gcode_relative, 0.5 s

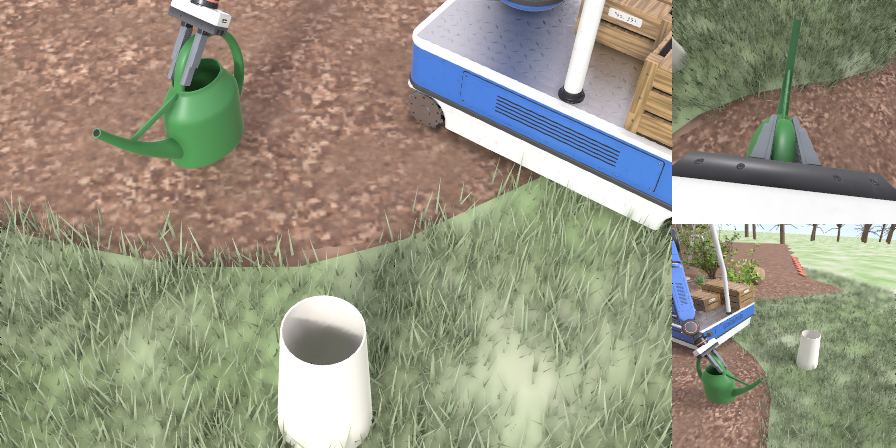R 694 748 322, -3 61 -79, 100 4 -1, 26. Camera -523 1774 1618, 40 -52 -76, -80 -61 0

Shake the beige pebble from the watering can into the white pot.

G91 G1 X-57.7 Y0.4 Z13.9 A-0.5 B7.2 C-0.7 S0.0
